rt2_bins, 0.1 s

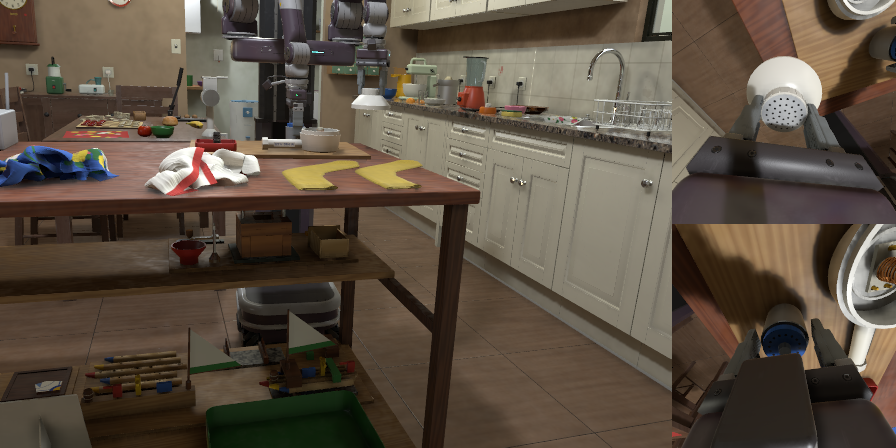R 437 -40 916, -1 0 -100, 100 0 -1, 74. L 443 191 1042, 0 0 -100, -51 -86 0, 57. Base. Camera 2162 -284 1091, -94 21 -26, 21 98 4

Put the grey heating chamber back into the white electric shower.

0 128 128 128 127 128 128 54 128 128 128 128 128 128 127 128 128 128
